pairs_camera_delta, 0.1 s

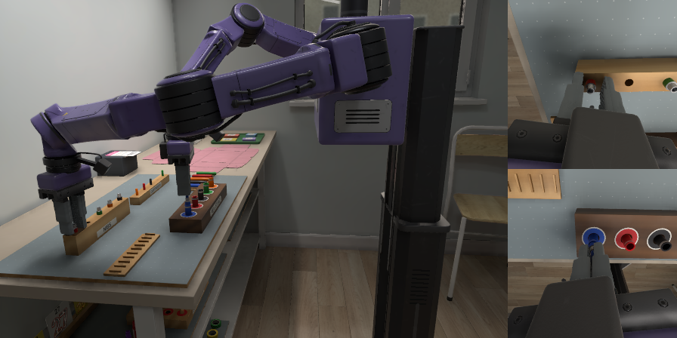R -164 48 872, 2 96 26, -6 -26 96, 6. L -382 119 784, 2 96 27, 34 -26 90, 25. Base. Camera 1183, -3 -96 -26

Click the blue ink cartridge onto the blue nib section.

R: position x=+0 y=+4 z=+2 rotation rx=+0.1 ry=-0.1 rz=-0.1 grip=-6 | L: position x=-1 y=+1 z=+0 | base forward=+0 left=+0 turn_left=+0.0
